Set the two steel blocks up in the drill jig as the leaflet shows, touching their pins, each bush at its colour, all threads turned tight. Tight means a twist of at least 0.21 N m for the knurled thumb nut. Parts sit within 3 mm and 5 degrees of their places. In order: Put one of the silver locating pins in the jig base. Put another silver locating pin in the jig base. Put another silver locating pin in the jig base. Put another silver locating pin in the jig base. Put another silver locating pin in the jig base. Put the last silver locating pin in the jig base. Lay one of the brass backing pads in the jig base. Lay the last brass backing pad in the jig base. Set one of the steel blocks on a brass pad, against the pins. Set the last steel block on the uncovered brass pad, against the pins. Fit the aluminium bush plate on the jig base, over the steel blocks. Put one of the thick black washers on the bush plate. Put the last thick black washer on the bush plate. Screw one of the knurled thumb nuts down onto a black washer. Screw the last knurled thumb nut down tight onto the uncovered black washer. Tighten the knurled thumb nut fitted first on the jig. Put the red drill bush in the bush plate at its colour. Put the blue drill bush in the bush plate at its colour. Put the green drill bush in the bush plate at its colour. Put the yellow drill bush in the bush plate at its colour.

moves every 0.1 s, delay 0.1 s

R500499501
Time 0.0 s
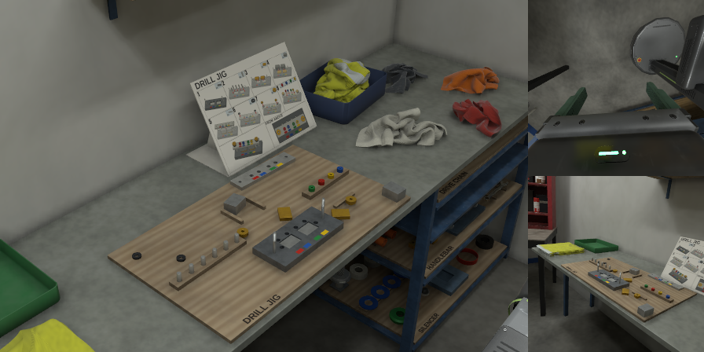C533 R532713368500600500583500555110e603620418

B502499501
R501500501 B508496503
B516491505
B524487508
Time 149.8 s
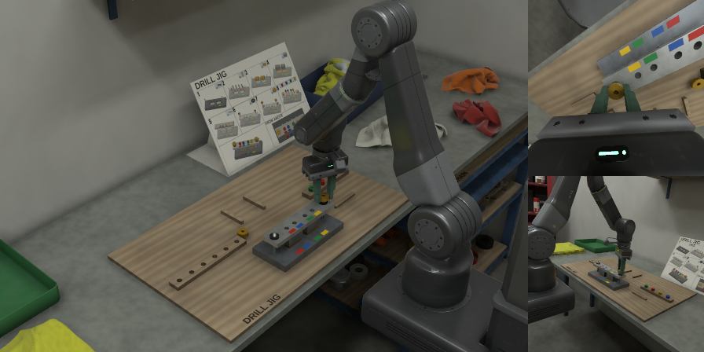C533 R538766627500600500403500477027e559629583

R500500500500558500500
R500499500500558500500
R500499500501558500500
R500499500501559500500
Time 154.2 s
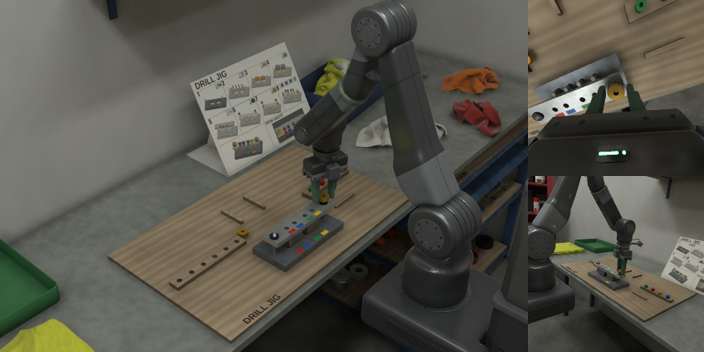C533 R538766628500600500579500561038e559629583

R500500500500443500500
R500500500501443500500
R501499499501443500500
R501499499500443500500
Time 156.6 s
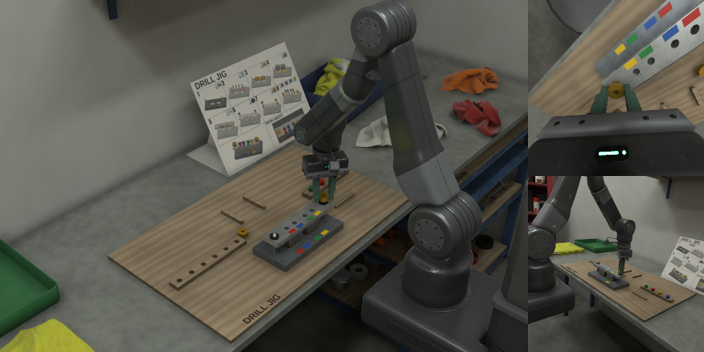C533 R538766628500600500401500484029e559629583

R500500499500556500500
R500500499500557500500
R500500499500557500500
R500500499500557500500
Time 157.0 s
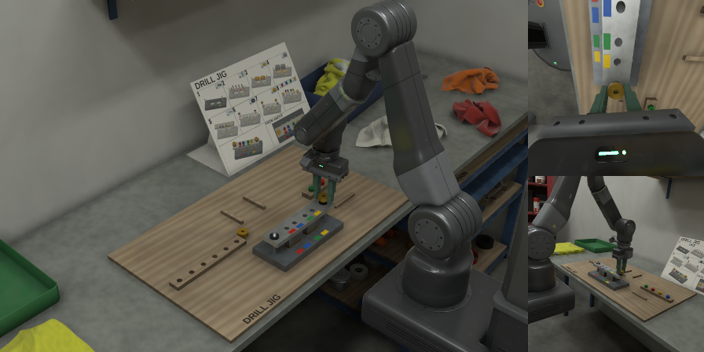C533 R538766628500600500423500564029e559629583

R500500499500557500500
R500500499500557500500
R500500500500557500500
R500500500500557500500
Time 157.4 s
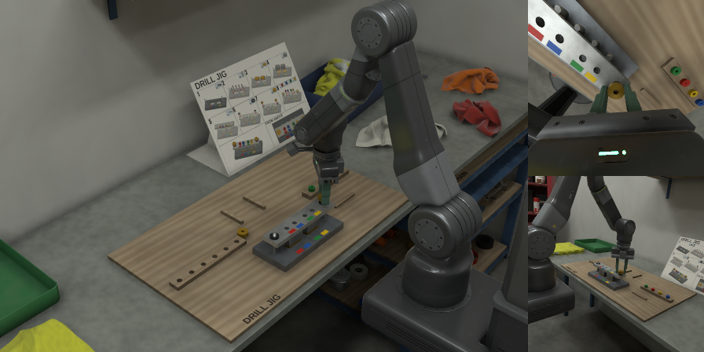C533 R538766627500600500499500600029e559629583

R500500500500557500500
R500500500500557500500
R500500500500556500500
R500500500500556500500
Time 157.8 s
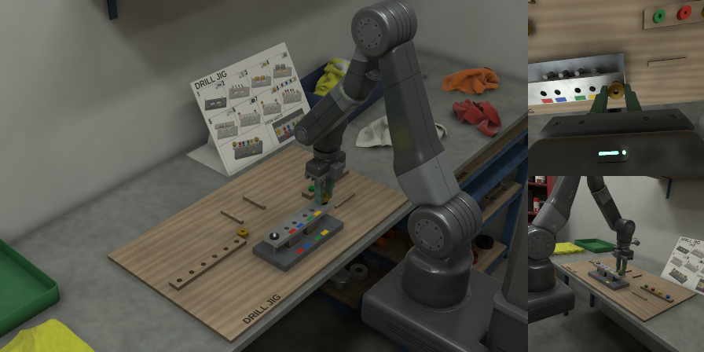C533 R538766627500600500575500566029e559629583

R500500500500557500500
R500500500500557500500
R500500500500557500500
R500500500500557500500
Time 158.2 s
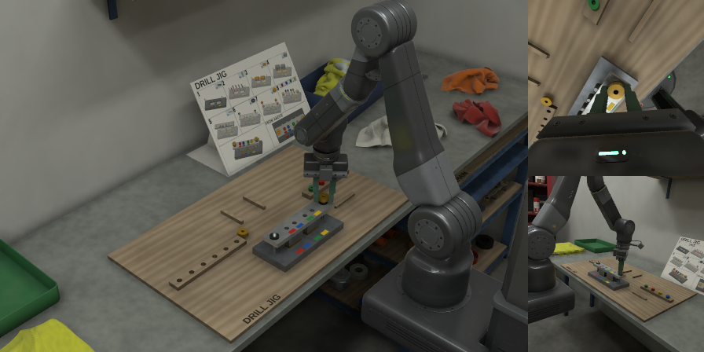C533 R538766627500600500597500475029e559629583

R501500500500557500500
R501500500500557500500
R501500500500557500500
R501500500500557500500
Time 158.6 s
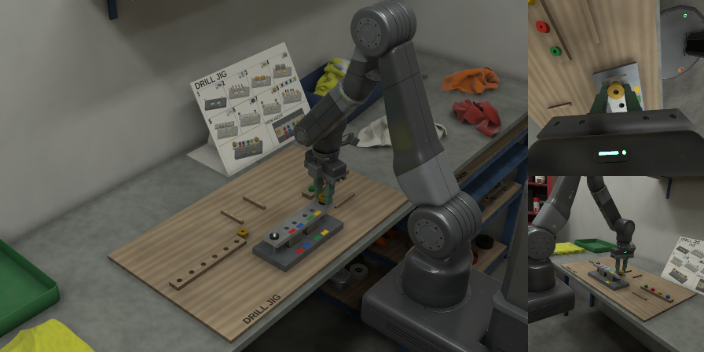C533 R538766627500600500553500415029e559629583

R501500500500557500500
R501500500500555500500
R501500500500548500500
R501500500500539500500
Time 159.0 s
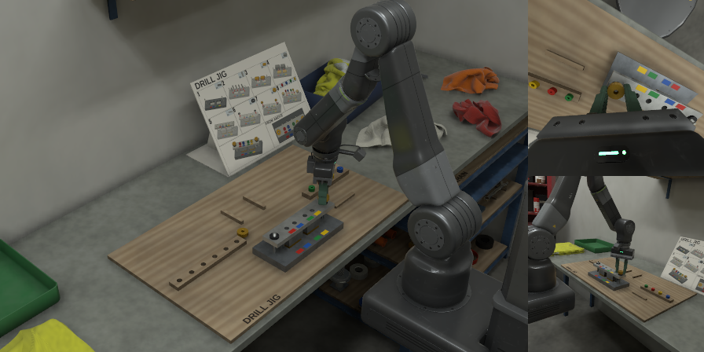C533 R538766628500600500465500406029e559629583

R501500500500522500500
R501500499500507500500
hold
hold
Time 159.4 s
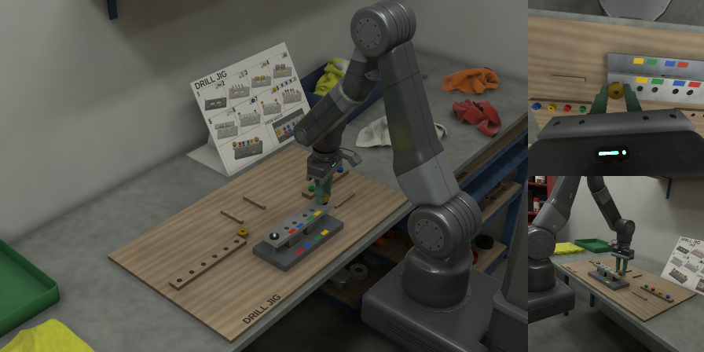C533 R538766628500600500447500415029e559629583

R501500499500500500510
R501500499500500500509
hold
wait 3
R500495500
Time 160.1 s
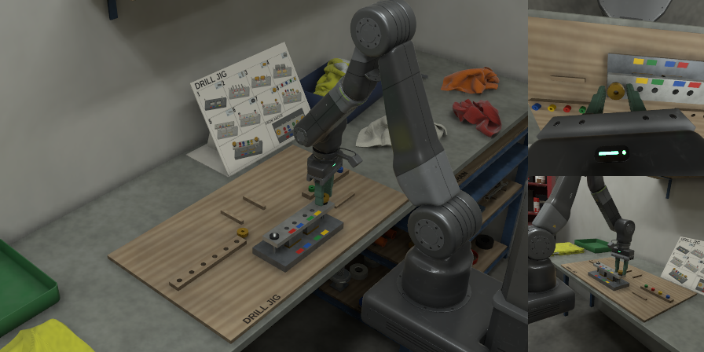C533 R538767627500600500447500415038e559629583

R500487500
R493483498500496500500
R480485494500489500500
R470492491500479500506
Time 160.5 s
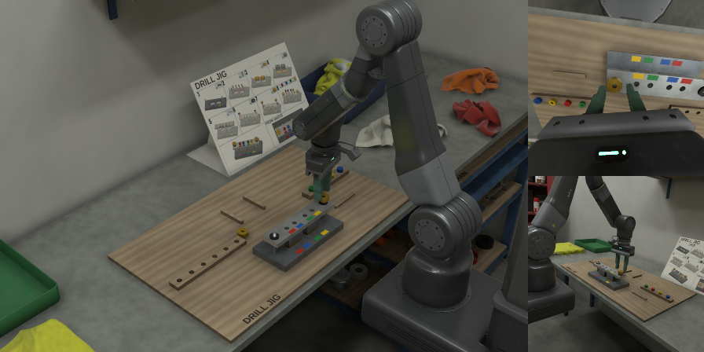C533 R534761627500600500454500411038e561627579

R466499491500467500500
R465504491499459500500
R465507491499456500500
R465508491500455501500
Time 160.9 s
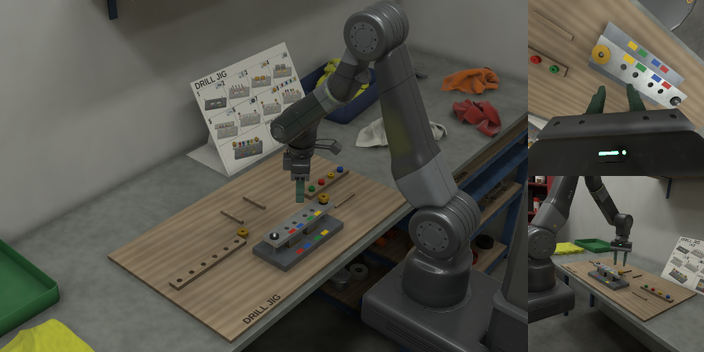C533 R519762623501600500510500401044e552630578

R466509491500454501500
R466510491500454501500
R466510491500454500500
R466510491500454500500
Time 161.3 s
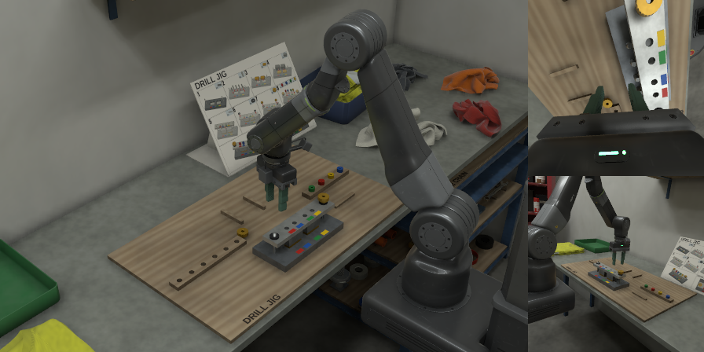C533 R503767619501600500572500431044e542635577

R467511491499454501500
R469514491499456501500
R471517492500458500500
R477517494500465500500
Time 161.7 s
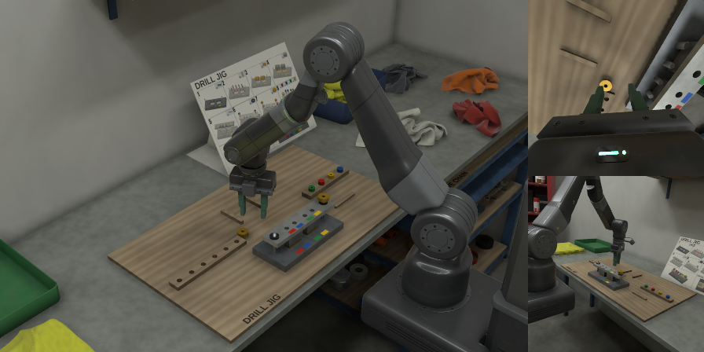C533 R490772616500600500599499483044e535640577

R486515496500476501500
R495510498500487501500
R499504499500495501500
R501500500
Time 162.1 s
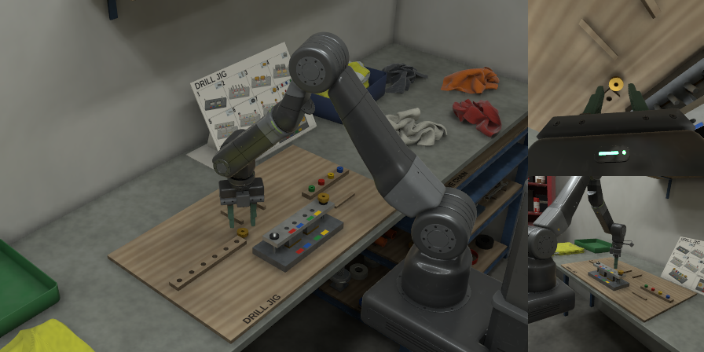C533 R485778614500600500599500515044e528646577

hold
hold
R501508500
R501517500
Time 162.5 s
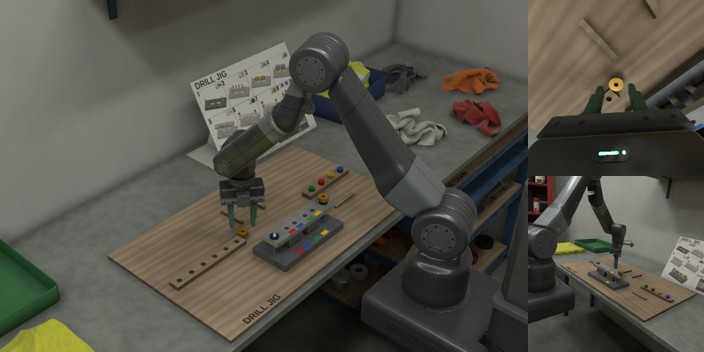C533 R485778615500600500599500515044e528646578

R501518500
R501513500500500500460
R501506500500500500460
R502502500500500500460
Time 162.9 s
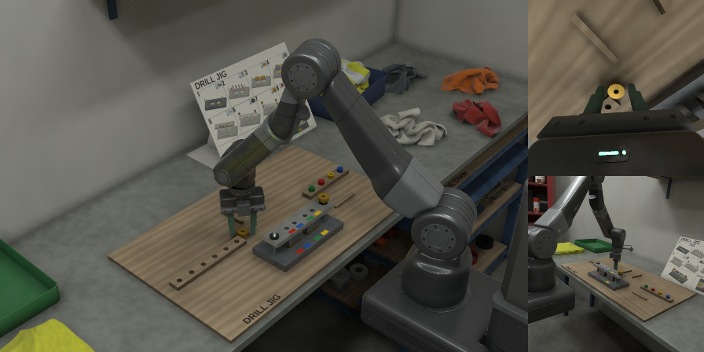C533 R485785615500600500599500515032e524650579

R501499499500500500468
R501499499
hold
hold
R501495500500499500500
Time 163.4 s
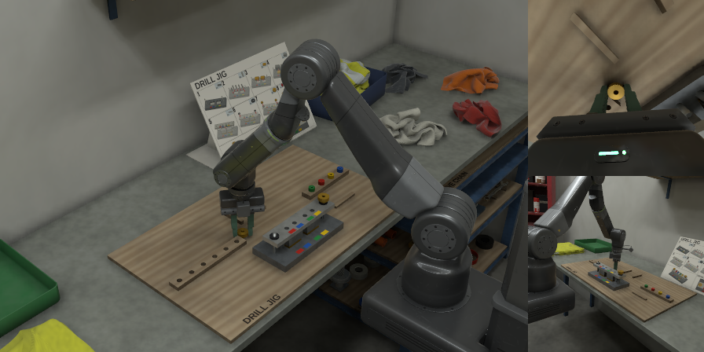C533 R485785615500600500599500515029e524650579

R502490500500497500500
R502487499500492500500
R502486498500485500500
R503486496500478500500
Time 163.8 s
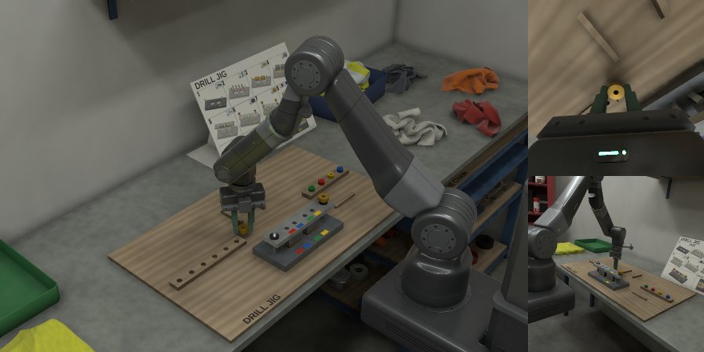C533 R485781614500600500597500524029e525648579

R505487495500471500500
R505488495500464500500
R506488495500459500500
R506489494500457500500
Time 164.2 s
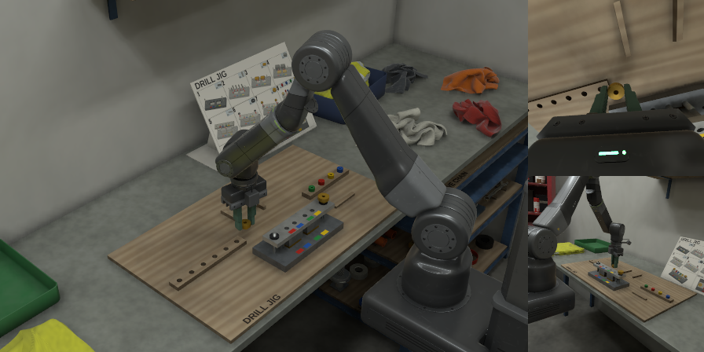C533 R487776612500600500569500572029e530643576

R506489493500456500500
R507490493500456500500
R508490493500456500500
R508491492500456500500
